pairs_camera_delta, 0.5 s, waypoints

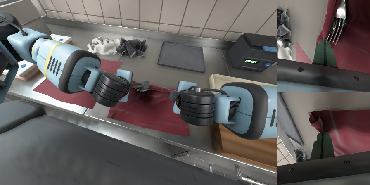R 170 3 447, 15 -15 98, -17 97 18, 2. L -40 -40 468, 17 -15 97, -16 97 18, 2. Base. Head 17 54. Camera 392, 0 -58 -81

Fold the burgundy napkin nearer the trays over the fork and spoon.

R: position x=+0 y=+0 z=+0 grip=+15 | L: position x=+0 y=+0 z=+0 grip=+15 | base forward=+0 left=+0 turn_left=+0.0
